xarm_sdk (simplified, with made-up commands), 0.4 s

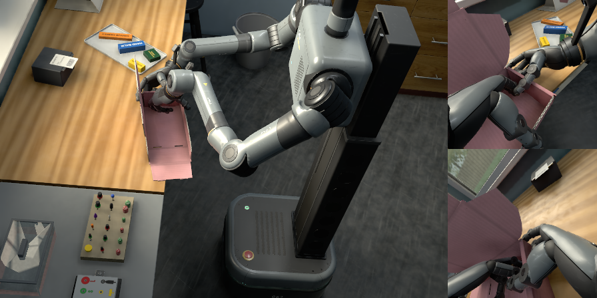R 569 -163 813, 2 97 -25, 94 -10 -33, 52, tips 18 0 124, 28 93 125, 6 44 75, -13 40 67. L 496 -137 803, -35 -22 -91, -92 28 28, 96, tips 21 12 122, 29 -101 125, 6 -107 125, -12 -32 89. Base. Camera 445 1206 2095, -8 -67 -74, -99 -1 11
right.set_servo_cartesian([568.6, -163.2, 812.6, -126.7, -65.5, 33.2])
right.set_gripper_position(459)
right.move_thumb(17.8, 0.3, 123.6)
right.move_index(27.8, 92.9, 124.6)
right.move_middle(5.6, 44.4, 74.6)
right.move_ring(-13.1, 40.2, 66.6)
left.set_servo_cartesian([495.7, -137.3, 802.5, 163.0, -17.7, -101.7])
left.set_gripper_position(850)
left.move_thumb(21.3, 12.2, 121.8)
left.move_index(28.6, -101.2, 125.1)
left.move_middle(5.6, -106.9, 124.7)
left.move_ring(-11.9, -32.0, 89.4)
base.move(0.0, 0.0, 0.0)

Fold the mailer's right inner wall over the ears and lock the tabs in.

right.set_servo_cartesian([560.2, -151.3, 819.3, -121.6, -63.6, 35.1])
right.set_gripper_position(392)
right.move_thumb(10.9, 5.5, 123.4)
right.move_index(27.8, 91.3, 124.7)
right.move_middle(5.6, 42.7, 76.4)
right.move_ring(-13.1, 40.2, 66.3)
left.set_servo_cartesian([499.8, -148.7, 799.6, 158.1, -17.8, -101.1])
left.move_thumb(17.8, 13.4, 121.7)
left.move_index(29.8, -110.5, 121.3)
left.move_middle(5.6, -107.9, 124.4)
left.move_ring(-11.8, -31.9, 89.4)
